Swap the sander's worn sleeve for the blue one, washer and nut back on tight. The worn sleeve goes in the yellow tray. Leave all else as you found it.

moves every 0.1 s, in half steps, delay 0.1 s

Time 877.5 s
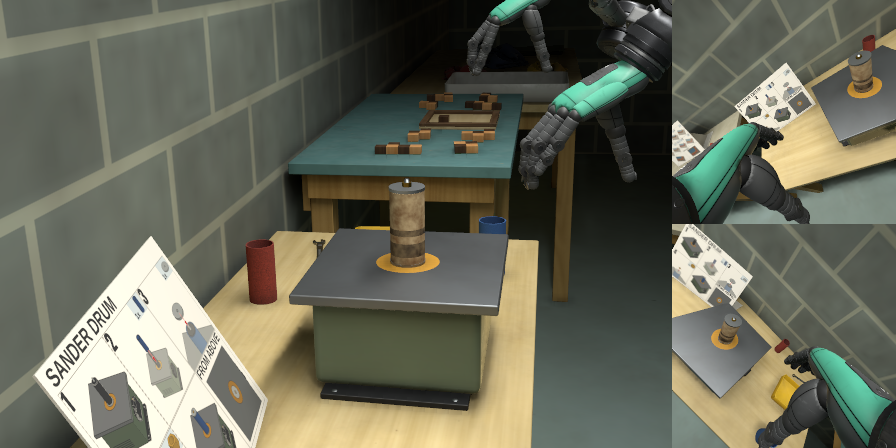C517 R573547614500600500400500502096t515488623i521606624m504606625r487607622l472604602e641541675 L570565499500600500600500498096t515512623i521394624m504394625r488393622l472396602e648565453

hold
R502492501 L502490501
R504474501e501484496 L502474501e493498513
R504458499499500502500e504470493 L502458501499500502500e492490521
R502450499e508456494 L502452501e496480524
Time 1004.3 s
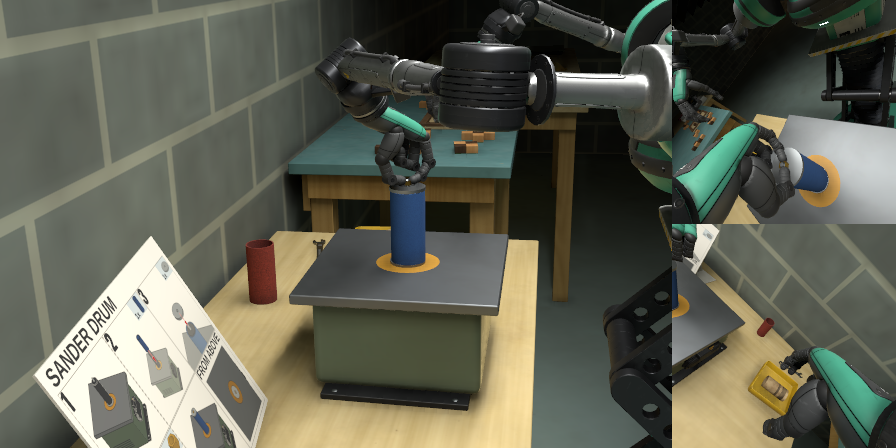C517 R557573651500600500400500508076t515501625i524592626m506592625r490540566l478539559e658554670 L524586572500600500415500447002t517465606i520443608m506455563r490457556l478458551e539536486

L504500499500616500500e507500610
L504500499500612500500
L504500499498576500500
L502500500498534500500
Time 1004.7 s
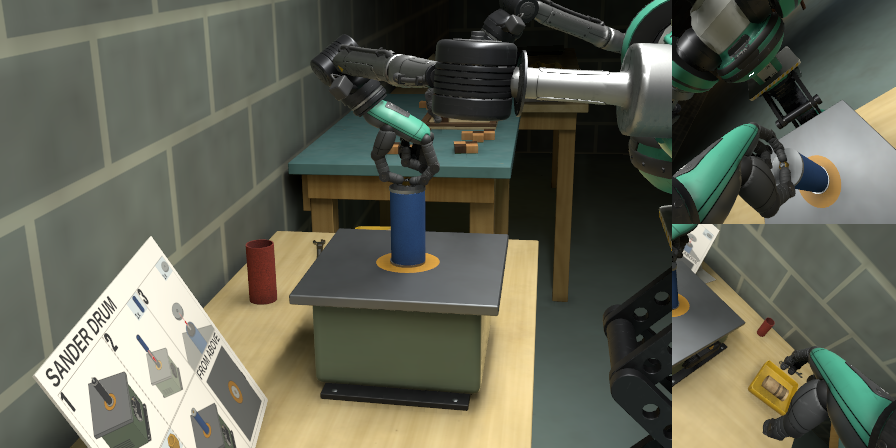C517 R557573651500600500400500508076t515501625i524592626m506592625r490540566l478539559e658554671 L524586572500600501402500522002t518466606i520443608m506455563r490457556l478458551e540537507

hold
hold
hold
Lt501496498i500505497
Lt500499500i500501500
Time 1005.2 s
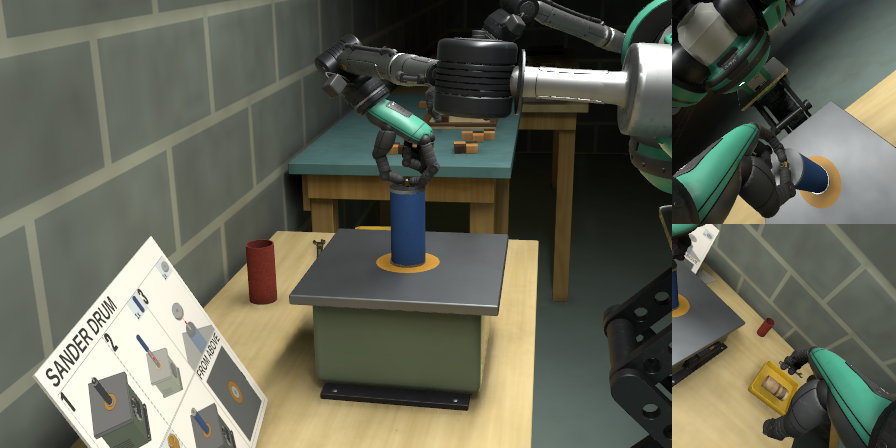C517 R557573651500600500400500508076t515501625i524592626m506592625r490540566l478539559e658554670 L525586572500600500404500529002t518466606i520443608m506455563r490457556l478458551e541537511

Lt500501500i500499500
Lt500502500i500499500
L502500500t500503500i500498500
Lt500503500i500497500
Lt499507500i499492499m500501504r500501502l500501501
Lm500502507r500502506l501502505
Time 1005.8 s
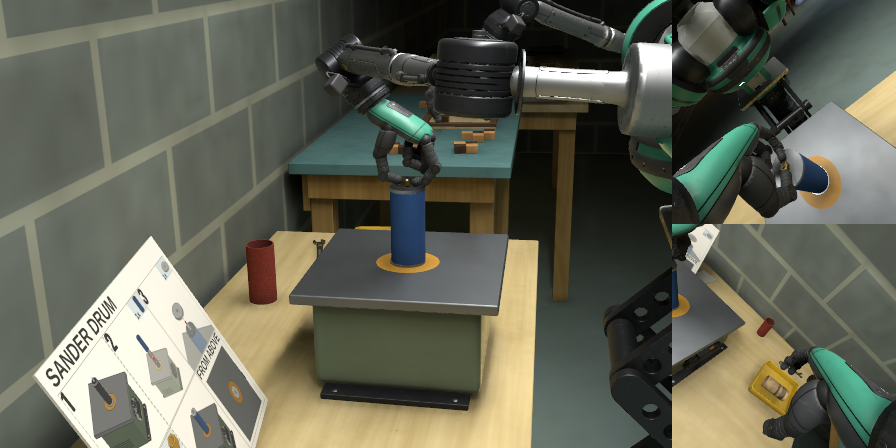C517 R557573651500600500400500508076t515501625i524592626m506592625r490540566l478539559e658554670 L525586572500600500404500528007t518470606i520440609m506455563r490457556l478458551e541537511

Lt500502500i498496499m500502507r500502504l500501504
Lt500498500m500500506r500503504l500501503
L500500500500480500500i499500500m500500505r500502504l500500502
L498500500500438500500e492498451
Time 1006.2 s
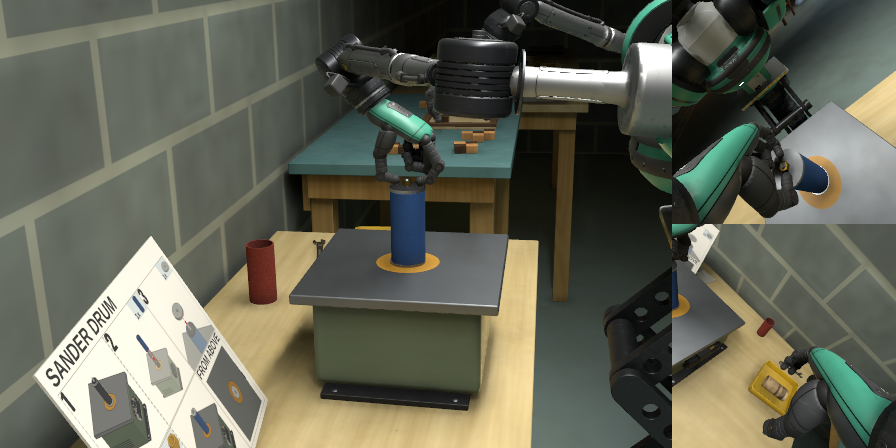C517 R557573651500600500400500508076t515501625i524592626m506592625r490540566l478539559e658554670 L525586572500600500404500528012t517473606i518434607m506457571r490460561l478460555e541537511

L498500499500402500500m500500502
L495498497500386500500r500500502l500500502e492494393
L497498497502382500500
L497498497502382501500r500499501
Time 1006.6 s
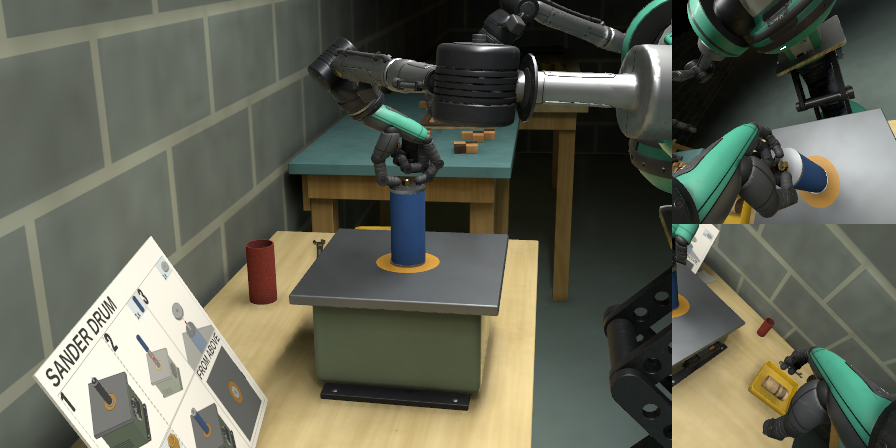C517 R557573651500600500400500508076t515501625i524592626m506592625r490540566l478539559e658554670 L524586572500600499407499463011t517472606i518434607m506457574r490461565l478460557e539537497

L499500496502382500500r500499501l501500501e517480386
L500498498502384500500
L501498498502388500500
Re500500500 L501498498502396501500l500501501e531438443
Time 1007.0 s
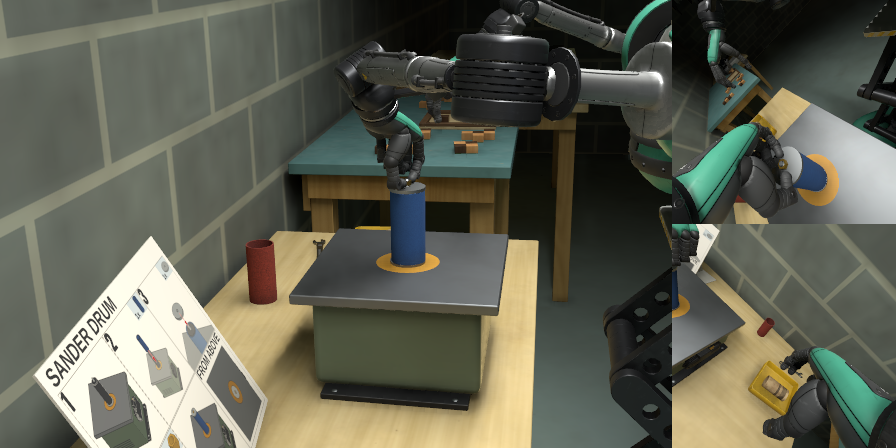C517 R557573651500600500400500508076t515501625i524592626m506592625r490540566l478539559e658554670 L523586571500600499462499407011t517472606i518434607m506457574r490460566l479460559e541533475

L501498498500404502500e533414467
L501498498500412502500
L503500497500418502500
L501500498500422500500
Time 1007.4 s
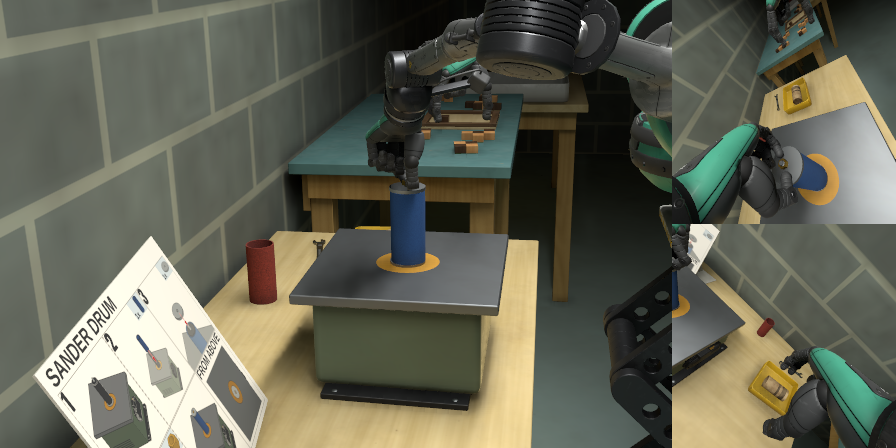C517 R557573651500600500400500508076t515501625i524592626m506592625r490540566l478539559e658554670 L523586571500600500526500404011t517472606i518434607m506457574r490460566l479461559e547519468

L501500498500418500500e505472521
L501500498500414502500e489508523
L502500500499406502500
L500498500498396500500
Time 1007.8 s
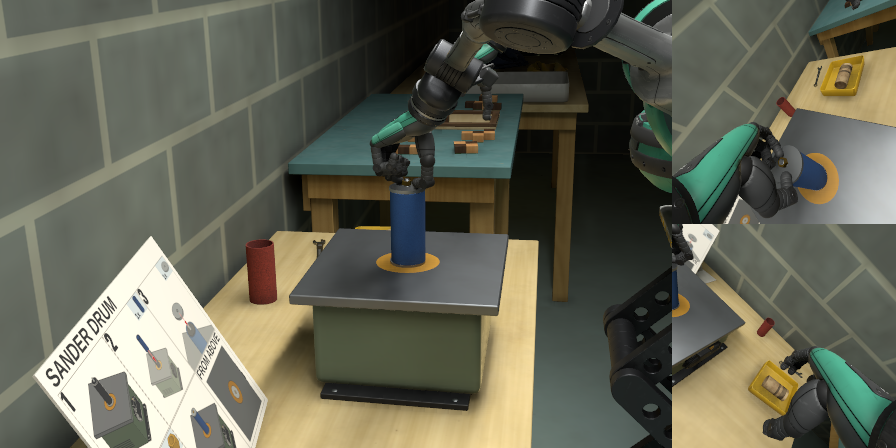C517 R557573651500600500400500508076t515501625i524592626m506592625r490540566l478539559e658554671 L524586570501600500580500440011t517472606i518434607m506457574r490460566l479461559e548512474

L500498500498388500500e494470598
L502498501499384502500
L502498501497382503500
L504500501496382501500e499504612
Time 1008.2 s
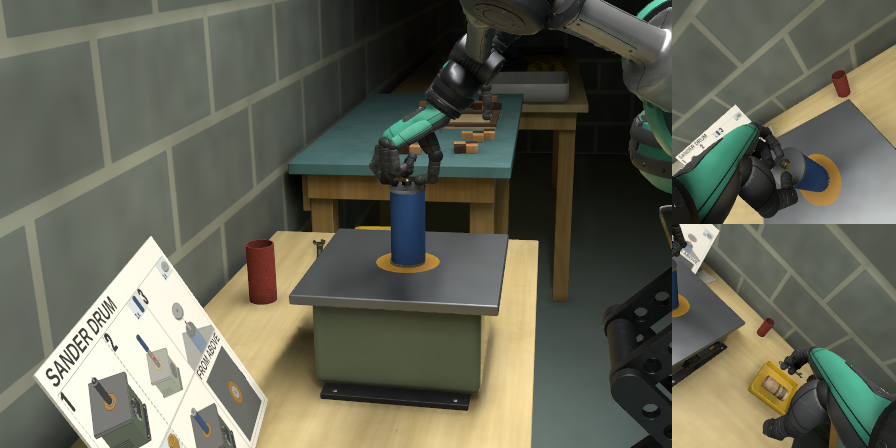C517 R557573651500600500400500508076t515501625i524592626m506592625r490540566l478539559e658554670 L524586570500600501600500503011t517472606i518434607m506457574r490460566l479461559e547508487

L504500501498382500500
L504500501498384499500e505518596
L505498503498384499500e509520586
L505498503498384499500
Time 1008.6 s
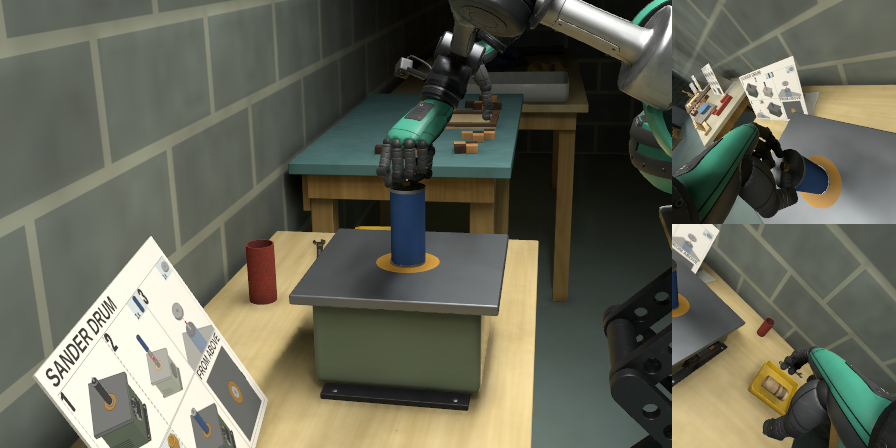C517 R557573651500600500400500508076t515501625i524592626m506592625r490540566l478539559e658554671 L524586571500600501567500575011t517472606i518434607m506457574r490460566l479461559e547510507

L503500505498390499500
L501500504500406498500
L502502501498422499500e521496544
L501502498498434499500e550454560
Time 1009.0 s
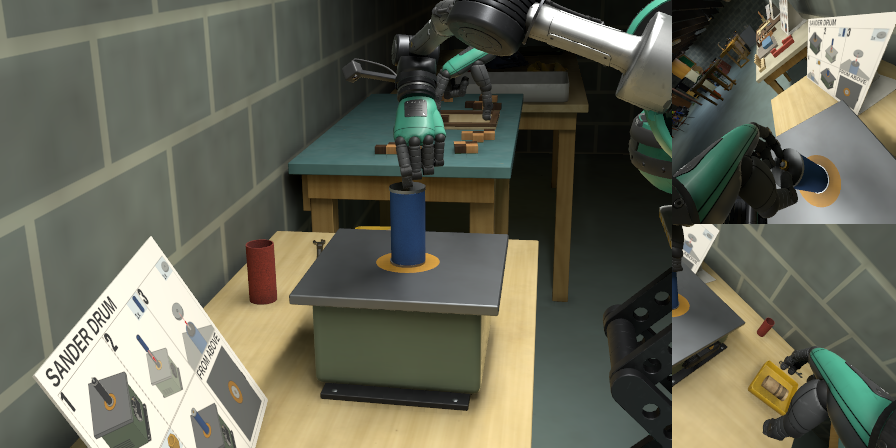C517 R557573651500600500400500508076t515501625i524592626m506592625r490540566l478539559e658554670 L525586571500600500501500600011t517472606i518434607m506457574r490460566l479461559e548517519

L500496500500458502500e547452548
L500496502502482501500
hold
L498500499
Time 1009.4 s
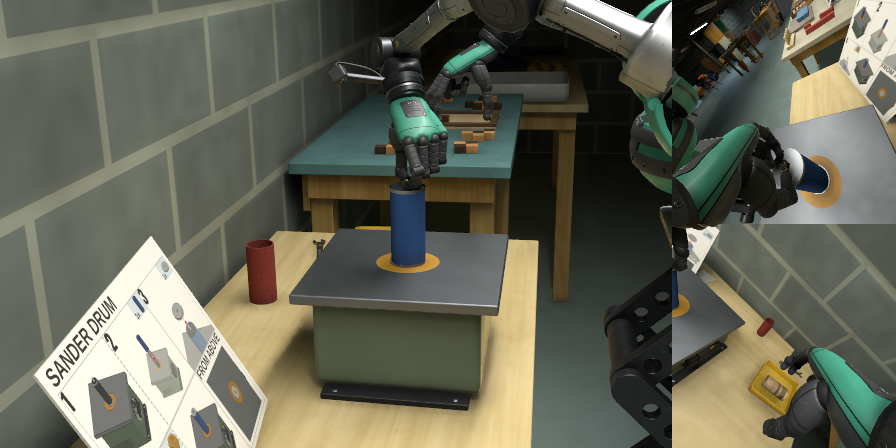C517 R557573651500600500400500508076t515501625i524592626m506592625r490540566l478539559e658554671 L525586572500600500476500597011t517472606i518434607m506457574r490460566l479461559e555510527

hold
Lt500495500i500505500
hold
hold
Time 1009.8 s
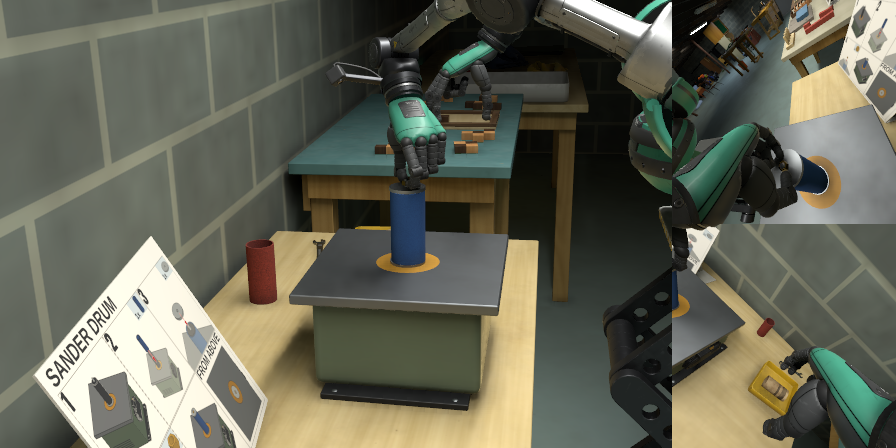C517 R557573651500600500400500508076t515501625i524592626m506592625r490540566l478539559e658554671 L525586571500600500476500597008t517470606i518436608m506457574r490460566l479461559e555510527

Li501505500
Lt500501500i500505500
Lt500504500
Lt501501500i500501500
Lt501497499i501503498m500500499r500500499l500500499
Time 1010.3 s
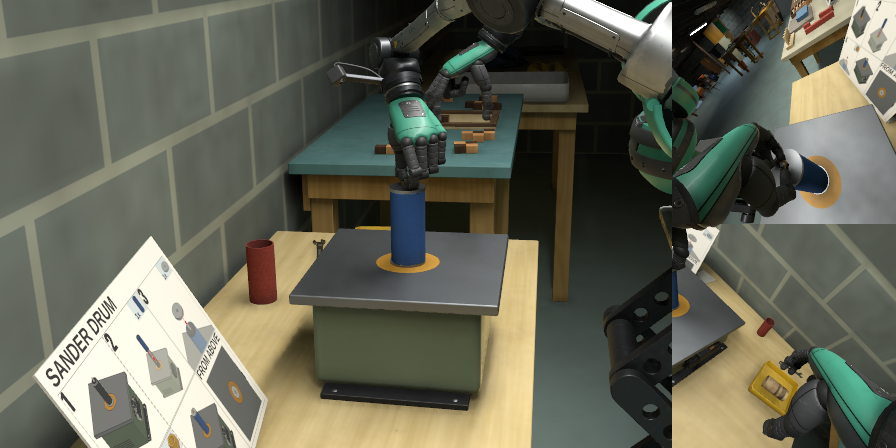C517 R557573651500600500400500508076t515501625i524592626m506592625r490540566l478539559e658554671 L525586571500600500476500597005t517469606i518442608m506457574r490460566l479461559e555510527

Lt501492497i501506496m500500497r500500497l501500497
Lt501491496i502508495
L500500500500524500500m500500497r500500497l501499497e496498491
L501500498500568500500t501492496i502509495m500500497r500500497l501499497e479502466
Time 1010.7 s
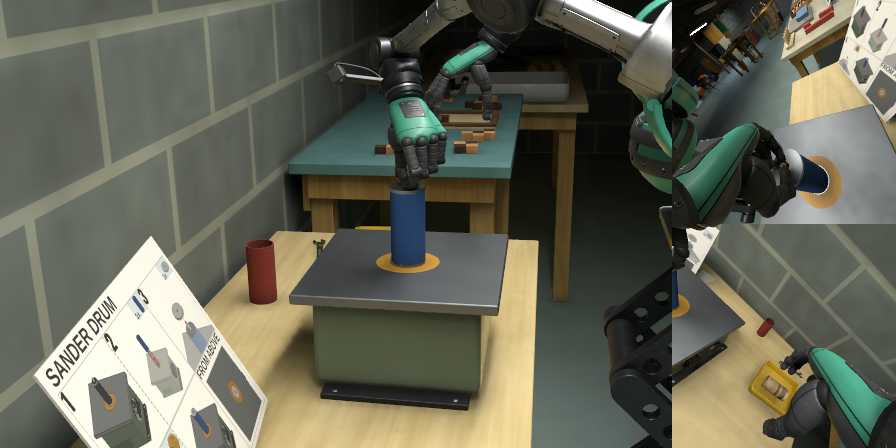C517 R557573651500600500400500508076t515501625i524592626m506592625r490540566l478539559e658554670 L525586571500600500481500598002t518466606i519442607m506457571r490460563l479461556e555510527

L501500496500602498500m500500497e466508436
L499500496502614500500m500500497r500500497l500500498
L499500496502616500500m500500497r500500497l500500498
L499498496500616500500
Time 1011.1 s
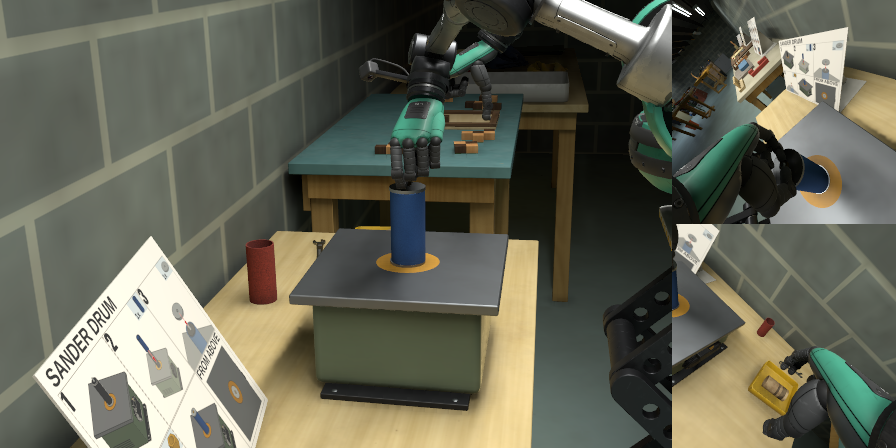C517 R557573651500600500400500508076t515501625i524592626m506592625r490540566l478539559e658554670 L525586571500600500544500590001t519466605i519443607m506457568r490460560l479460554e550510518

L499500496500616500500t499492497m500500497r500499498l500499498
L499500496500616500500e483500399
L501500496501616498500
L501500496501616498500i501509495m500499498r499499499l500499499e493512388
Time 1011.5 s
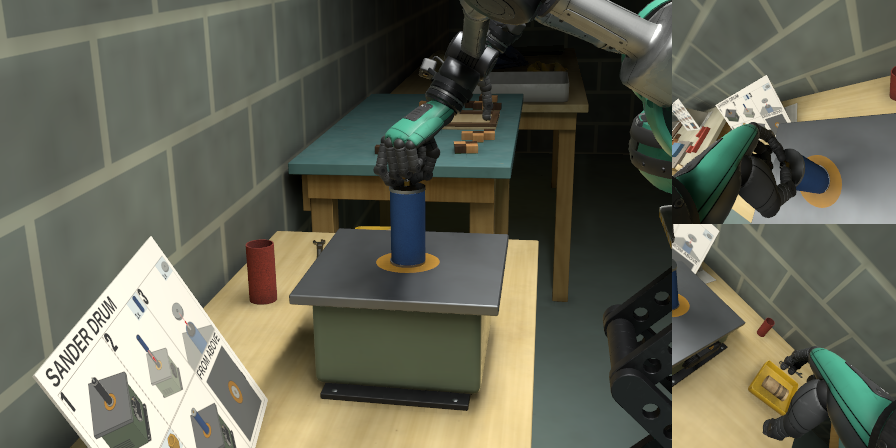C517 R557573651500600500400500508076t515501625i524592626m506592625r490540566l478539559e658554670 L524586571500600500595500531001t519466606i519442608m506457564r491459558l479459552e548506502

L501500498501616498500
L501500498502616500500e506522391
L501502498502610500500m500499500r500499499
L501502498502602500500
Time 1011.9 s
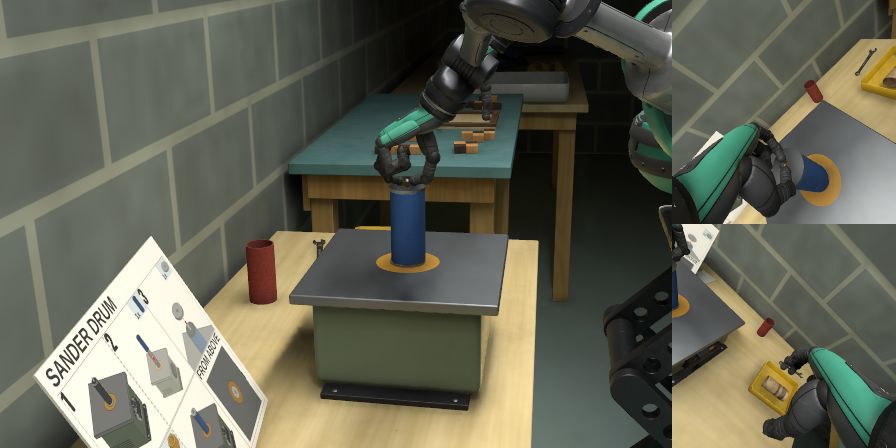C517 R557573651500600500400500508076t515501625i524592626m506592625r490540566l478539559e658554670 L523586571500600500588500453001t519465606i518442608m506456563r490459557l478459551e547509480

L501502498501596498500e505530445
L502500500501588498500
L502500500502582500500
L502500500502582500500e486554485
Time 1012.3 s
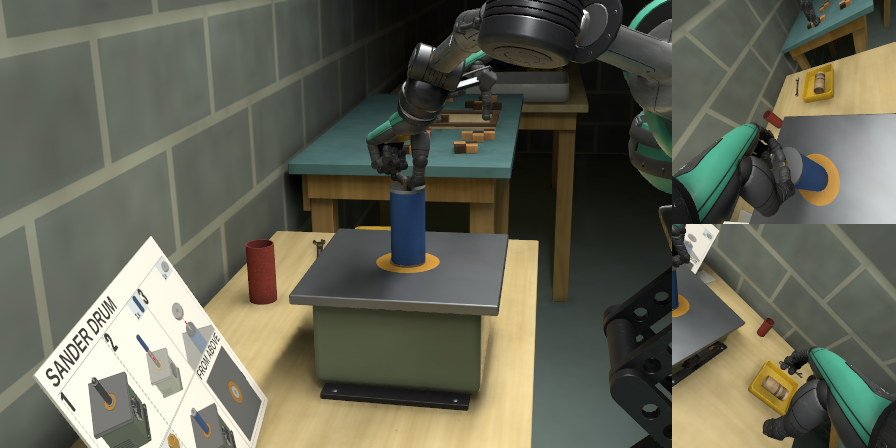C517 R557573651500600500400500508076t515501625i524592626m506592625r490540566l478539559e658554670 L523586571500600499542499409001t518464606i518442608m506455563r490458556l478459551e548515469

L500500500501586498500
L500500500501590498500
L502500500501598498500e473558540
L502500500501608498500
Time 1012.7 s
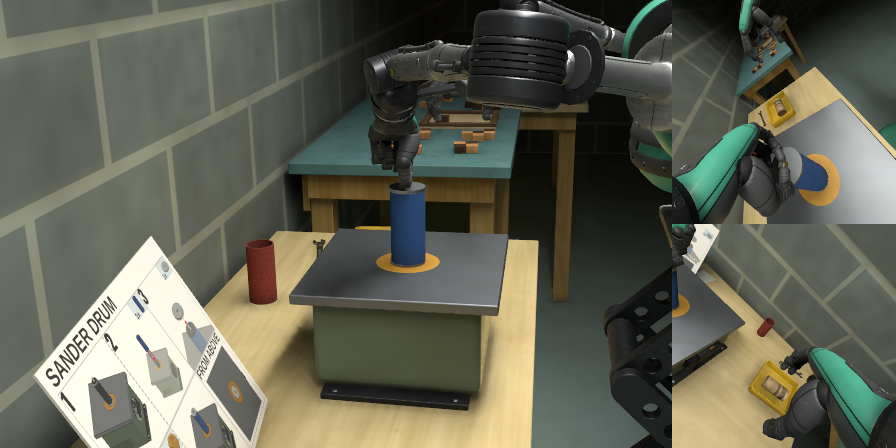C517 R557573651500600500400500508076t515501625i524592626m506592625r490540566l478539559e658554670 L523586571499600500483499401001t517464606i518442608m506455563r490458556l478459551e544527469

L502498501499614496500
L502498501499616496500e478530602
L502498501501616498500
L504498501502616500500e495508613
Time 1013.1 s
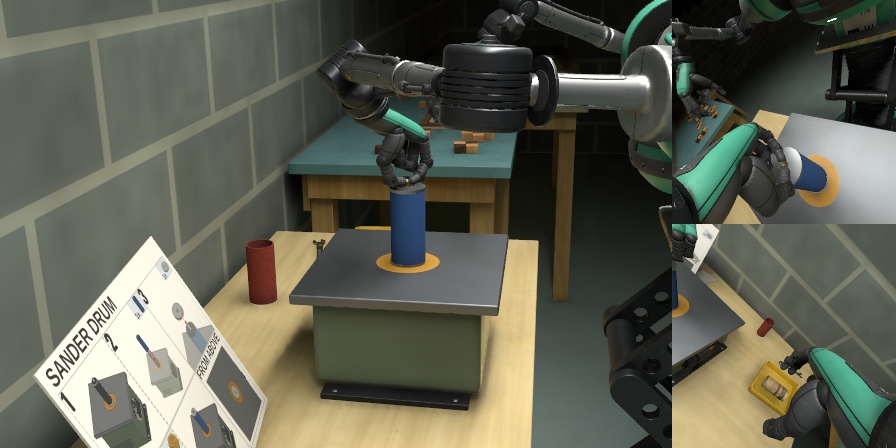C517 R557573651500600500400500508076t515501625i524592626m506592625r490540566l478539559e658554671 L524587572500600500418500442001t517465606i519442608m506455563r490458556l478459551e539536484

L504498501500616500500
L504498501498616500500e513494608
L504498501498588500500
L504498499498544500500
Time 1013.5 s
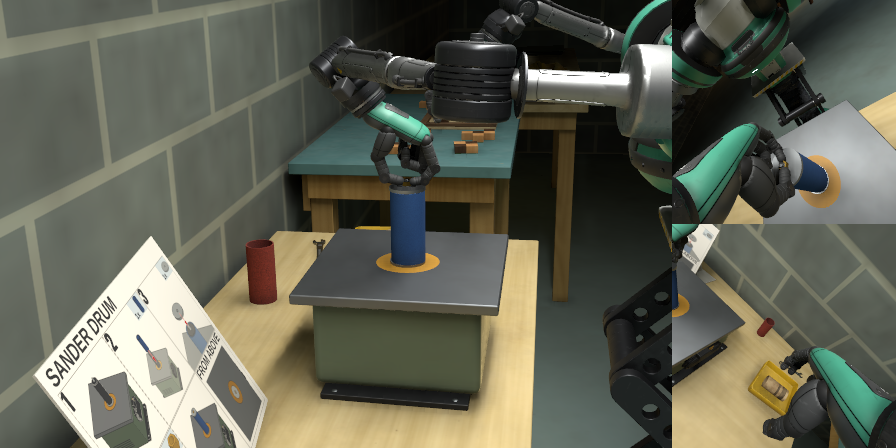C517 R557573651500600500400500508076t515501625i524592626m506592625r490540566l478539559e658554671 L524587572500600500403500523002t518465606i519443608m506455563r490458556l478459551e540537509

L502498500498512500500
hold
L502498500
Lt501495498i501506497r500499500
Lt500498499i500502499r500499500
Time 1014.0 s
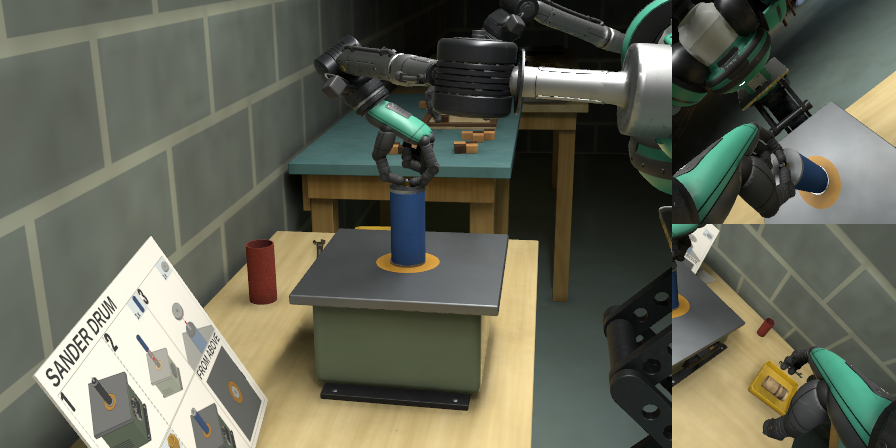C517 R557573651500600500400500508076t515501625i524592626m506592625r490540566l478539559e658554671 L525587572500600500404501528002t518466606i519443608m506455563r490458556l478459551e541537511

Lt500501500i500499500r500501500
L502498500t500501500i500499500r500501500
Lt500502500i500498500
Lt500503500i500497499
Lt499506501i499493500m500501502r500500502l500501501
Lt499507501i499494500m500501506r500500504l500501503
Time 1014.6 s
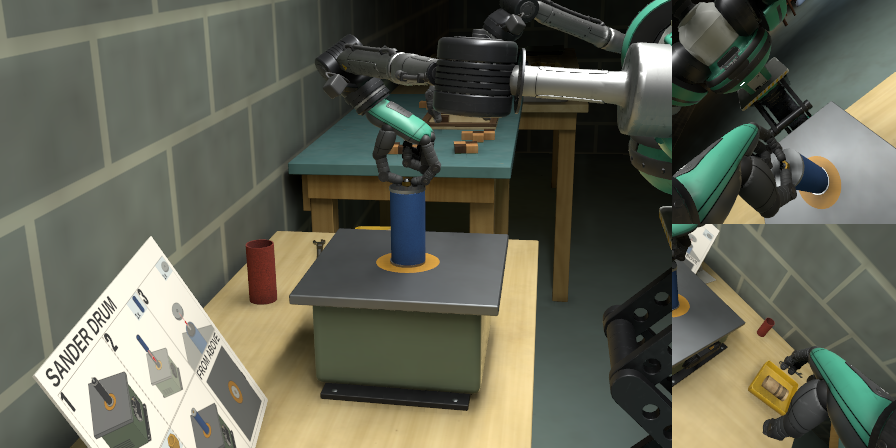C517 R557573651500600500400500508076t515501625i524592626m506592625r490540566l478539559e658554671 L525586572500600500404500528006t518469607i518441608m506455563r490458556l478459551e541537511

Lt499503500r500501503l500501503
Lt500499499m500500506r500501506l501501505
L500500500500490500500m500500506l500500504
L498500500500452500500r500500504l500500503
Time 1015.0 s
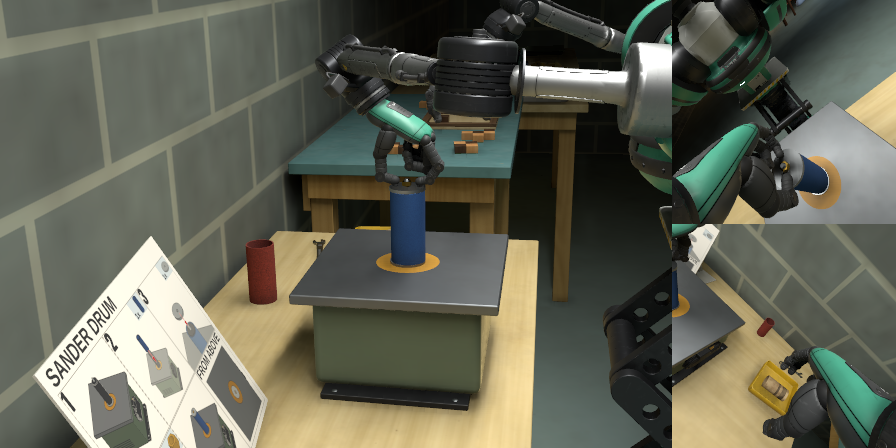C517 R557573651500600500400500508076t515501625i524592626m506592625r490540566l478539559e658554671 L525586572500600500404500528013t517474607i517435608m506456569r490459561l478460554e541537511

L498500499500412502500r500500502l500500502e487500425
L497500497500388502500r500500502
L497498497502382500500m500500501e497492381
L498498499502382500500l500500501
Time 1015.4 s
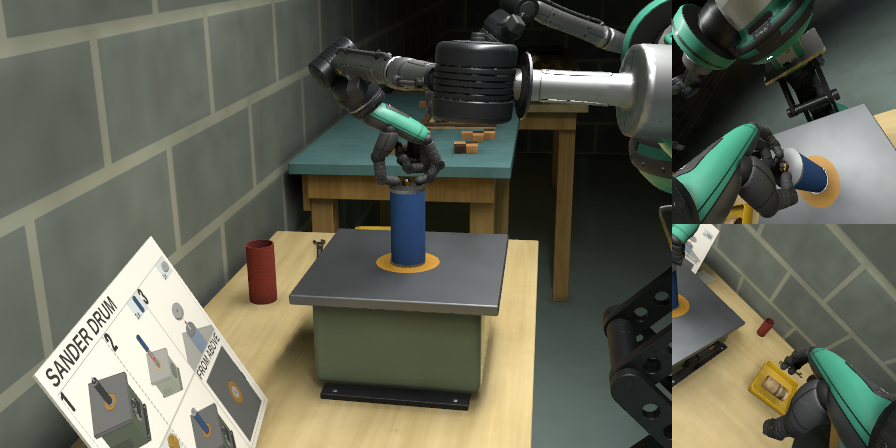C517 R557573651500600500400500508076t515501625i524592626m506592625r490540566l478539559e658554670 L524587572499600499402499479012t517472606i517435608m506456574r490460565l478460558e539537499

L498498499502384500500e515480387
L500500498502384501500
L499498496502384501500l501501501
L501500498502392501500e529444433
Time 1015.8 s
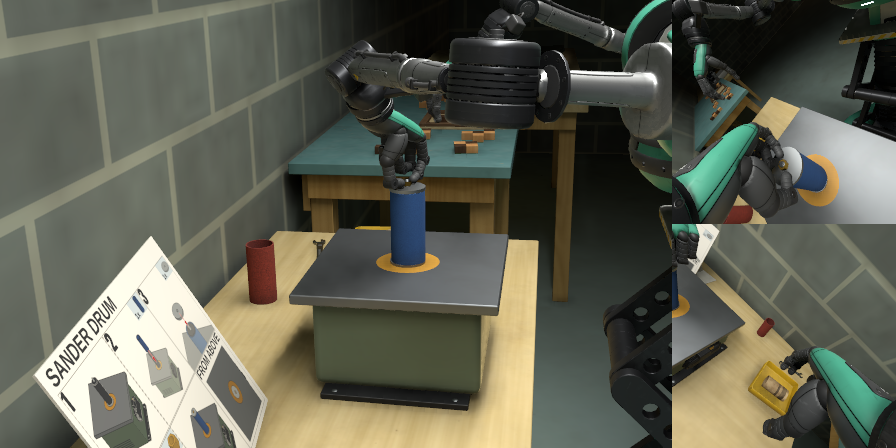C517 R557573651500600500400500508076t515501625i524592626m506592625r490540566l478539559e658554670 L523587571500600499448499415011t517472606i518435608m506456574r490460566l478460559e541533477

L501500498502402500500e532422461
L501500498502410500500
L501500498500416500500
L501500498500420502500i500499500
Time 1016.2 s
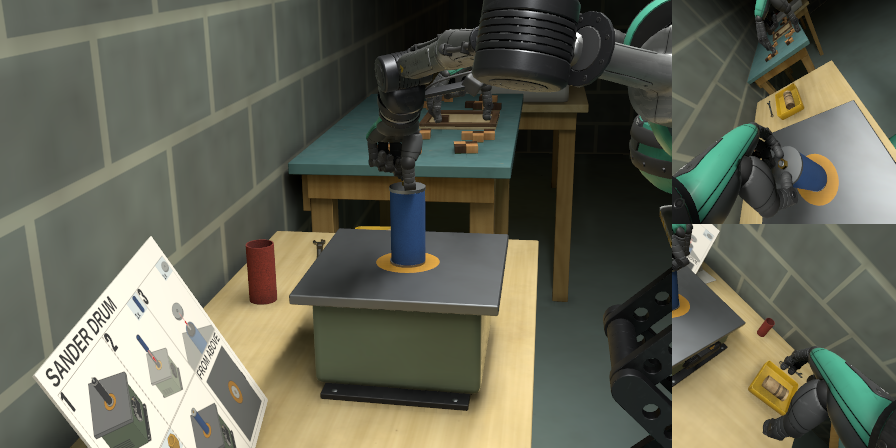C517 R557573651500600500400500508076t515501625i524592626m506592625r490540566l478539559e658554670 L523586571500600500515500401011t517472606i518435607m506456574r490460566l479461560e547520468

L501500498499420502500e512456522
L501500498500416500500e495494522
L500500500500410500500e486504534
L500498498498398500500i499499501
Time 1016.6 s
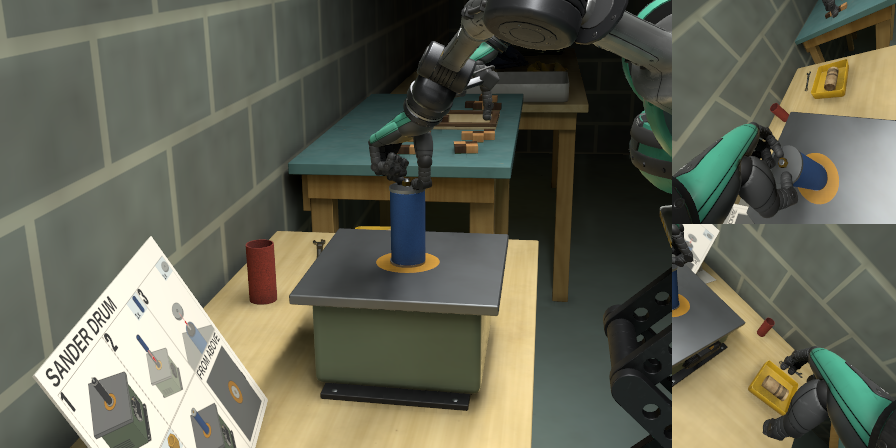C517 R557573651500600500400500508076t515501625i524592626m506592625r490540566l478539559e658554671 L524587570500600500565500424012t517472606i518434607m506456574r490460566l479461560e549511471

L502498500498388500500
L502498501499384502500e494478607
L502500501499384502500
L502500501496382501500i500501500e499496614
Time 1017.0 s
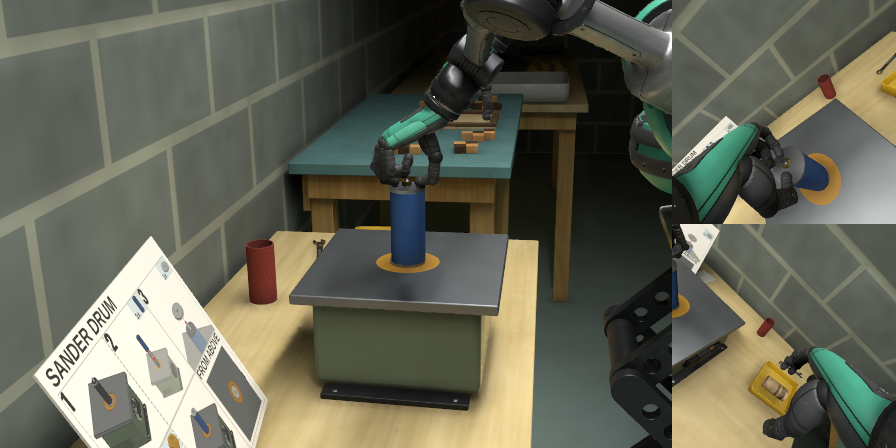C517 R557573651500600500400500508076t515501625i524592626m506592625r490540566l478539559e658554670 L524586570500600501599500487012t517472606i517434608m506456574r490460566l479461560e547508486

L504500501498382499500
L505498503498382499500e503518596
L507500502498384499500e508522589
L505500505498384499500
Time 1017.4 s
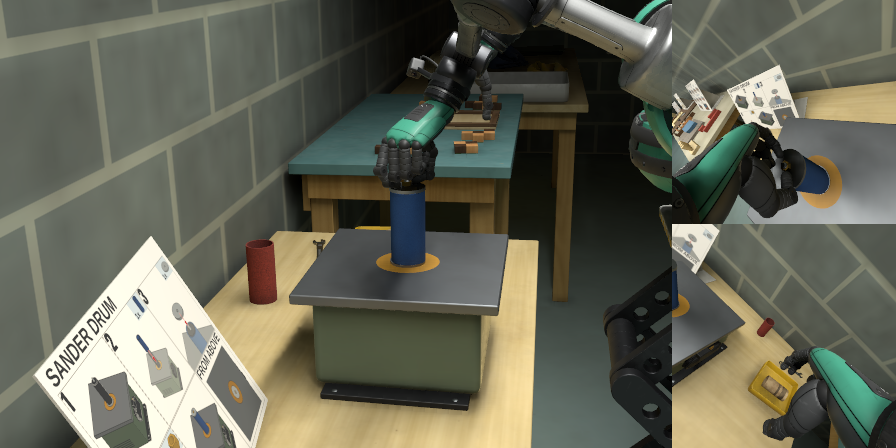C517 R557573651500600500400500508076t515501625i524592626m506592625r490540566l478539559e658554670 L524586570499600501578500563012t517472606i517434608m506456574r490460566l479461560e547509506

L503500505498386499500
L503500505500400498500
L502500501500418498500e512508540
L504502499500430498500e545458557
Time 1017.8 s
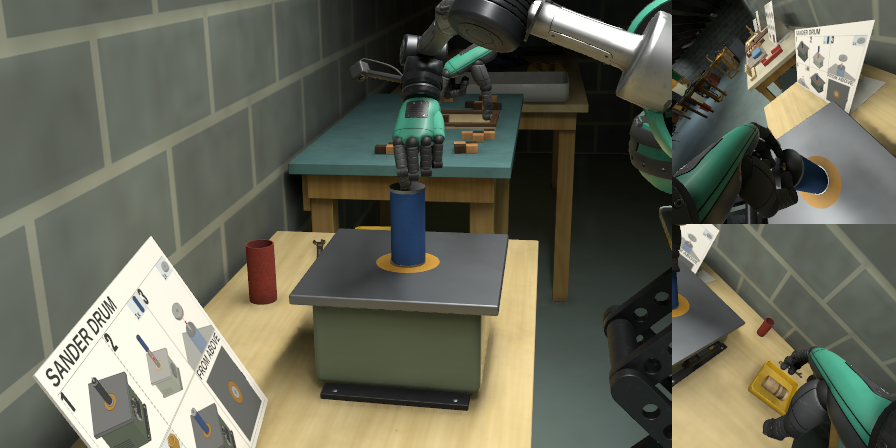C517 R557573651500600500400500508076t515501625i524592626m506592625r490540566l478539559e658554671 L525586571500600500512500599012t517472606i517434608m506456574r490460566l479461560e548517519

L500498500500450500500e550450553
L499496502500476502500
hold
hold
